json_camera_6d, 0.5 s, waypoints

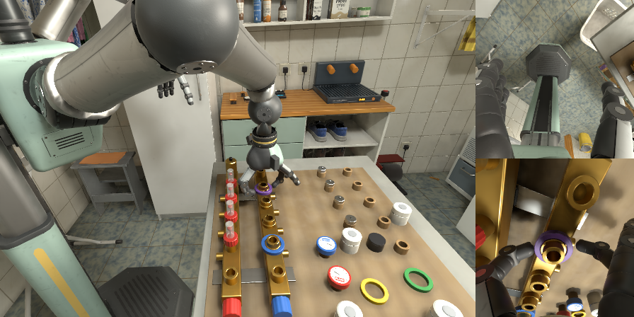R 71 86 666, 4 85 52, 90 -26 35, 53, tips 0 -36 133, 23 93 137, 0 35 135, -23 95 135. L -211 -217 844, 4 85 52, 72 34 -61, 126, tips 0 76 145, 23 -74 147, 0 -74 147, -23 -74 147. Base. Camera 482, -4 -85 -52
{"right": {"position": [0.071, 0.086, 0.666], "rotation": [-0.438, -0.456, 0.775, 0.898, -0.263, 0.352], "gripper": 0.053, "thumb": [0.000, -0.036, 0.133], "index": [0.023, 0.093, 0.137], "middle": [0.000, 0.035, 0.135], "ring": [-0.023, 0.095, 0.135]}, "left": {"position": [-0.211, -0.217, 0.844], "rotation": [0.697, -0.396, 0.598, 0.716, 0.338, -0.611], "gripper": 0.126, "thumb": [0.000, 0.076, 0.145], "index": [0.023, -0.074, 0.147], "middle": [0.000, -0.074, 0.147], "ring": [-0.023, -0.074, 0.147]}, "base": [0.000, 0.000, 0.000]}

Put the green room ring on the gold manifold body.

{"right": {"position": [0.071, 0.082, 0.663], "rotation": [-0.440, -0.452, 0.776, 0.897, -0.267, 0.353], "gripper": 0.053, "thumb": [0.000, -0.036, 0.132], "index": [0.023, 0.103, 0.128], "middle": [0.000, 0.035, 0.135], "ring": [-0.023, 0.102, 0.130]}, "left": {"position": [-0.212, -0.217, 0.844], "rotation": [0.697, -0.396, 0.598, 0.716, 0.337, -0.611], "gripper": 0.126, "thumb": [0.000, 0.076, 0.145], "index": [0.023, -0.074, 0.147], "middle": [0.000, -0.074, 0.147], "ring": [-0.023, -0.074, 0.147]}, "base": [0.000, 0.000, 0.000]}
